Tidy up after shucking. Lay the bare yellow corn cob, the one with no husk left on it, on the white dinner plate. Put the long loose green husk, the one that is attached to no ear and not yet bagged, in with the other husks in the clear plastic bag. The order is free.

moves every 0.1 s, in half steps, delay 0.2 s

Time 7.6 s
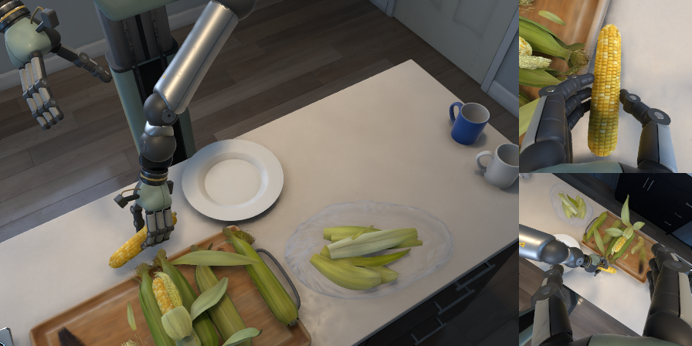C553 R419650407556572459460480410126t500425645i523574647m500574647r477574647e309607462 L433745395480587454429520568036t500527645i523476647m500474646r477477646e488645480

L567470568500482500500
L574488574500482500500
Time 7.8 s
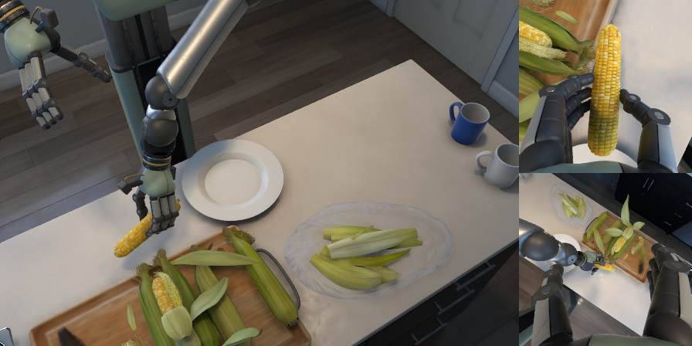C553 R419650407556572459460480410126t500425645i523574647m500574647r477574647e309607462 L439739400483587453425520563036t500527645i523476647m500474646r477477646e496638482

L576496576502482499500
L574498576503482501500
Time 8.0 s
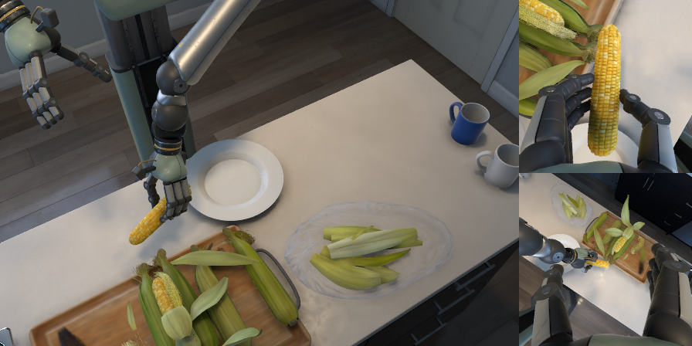C553 R419650407556572459460480410126t500425645i523574647m500574647r477574647e309607462 L449737410487586451420520556036t500527645i523476647m500474646r477477646e505635485

L575500578501482502500e563482531
L574498574500484500500
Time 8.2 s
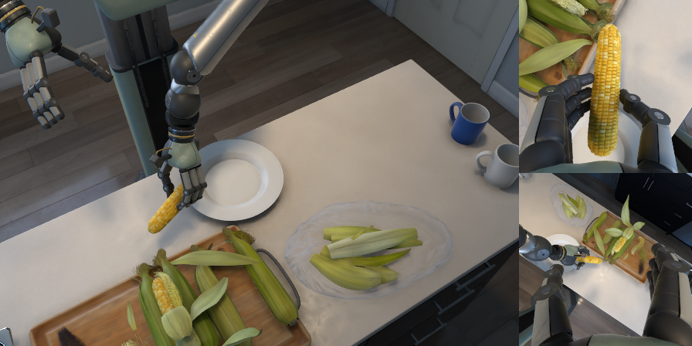C553 R419650407556572459460480410126t500425645i523574647m500574647r477574647e309607462 L455737416490587451417520552036t500527645i523476647m500474646r477477646e513633488

L574498576502484499500
L575502578502482499500
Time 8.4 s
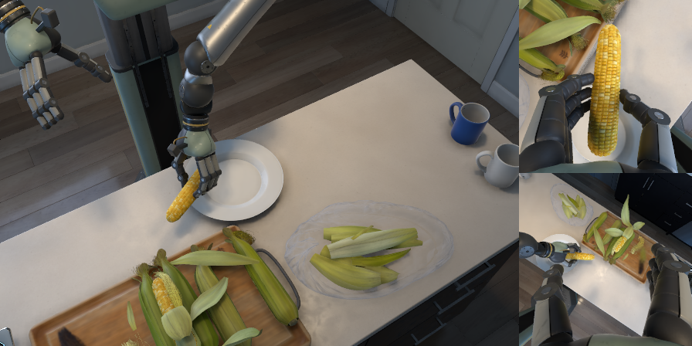C553 R419650407556572459460480410126t500425645i523574647m500574647r477574647e309607462 L463737424493586450414520547036t500527645i523476647m500474646r477477646e520630492

L571508573500482500500
L563530563500484500500
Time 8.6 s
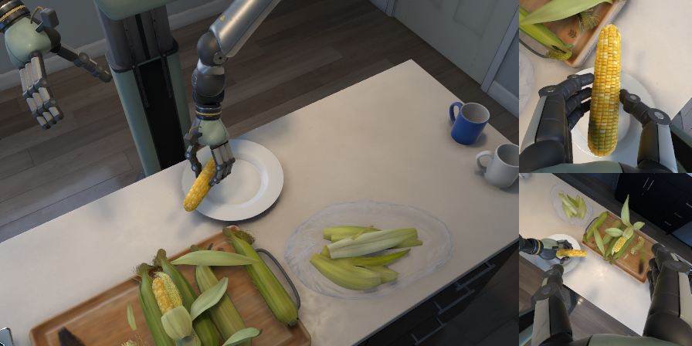C553 R419650407556572459460480410126t500425645i523574647m500574647r477574647e309608462 L471737432496587450411520541036t500527645i523476647m500474646r477477646e527629497

L548548549500486500500
L527556531502490499500
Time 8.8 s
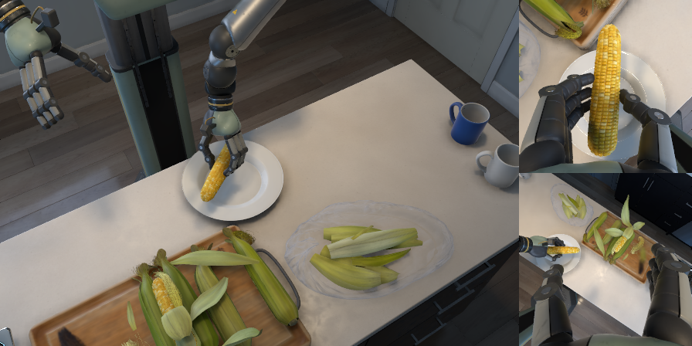C553 R419650407556572459460480410126t500425645i523574647m500574647r477574647e309608462 L478741439499586450408519535036t500527645i523476647m500474646r477477646e532630501

L511552515502492499500
L502538506
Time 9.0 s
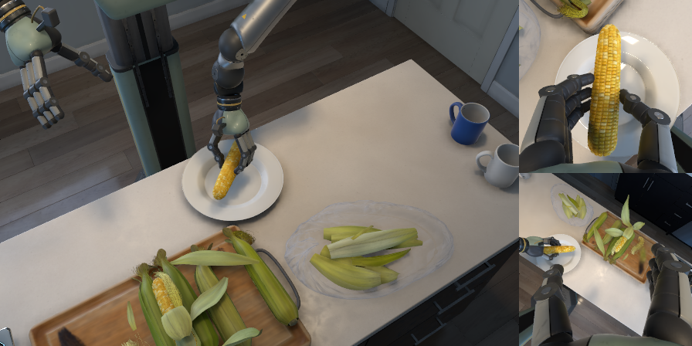C553 R419650407556572459460480411126t500425645i523574647m500574647r477574647e309608462 L482747442501587450407519531036t500527645i523476647m500474646r477477646e534635502

L501524504
L502510506
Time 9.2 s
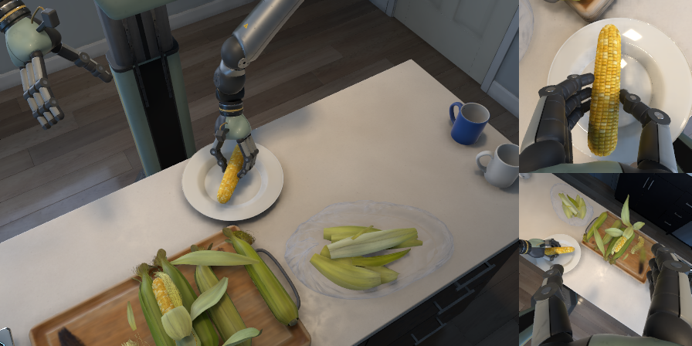C553 R419650407556572459460480411126t500425645i523574647m500574647r477574647e309608462 L482753443502587451406519530036t500527645i523476647m500474646r477477646e533638501

L501500504
hold
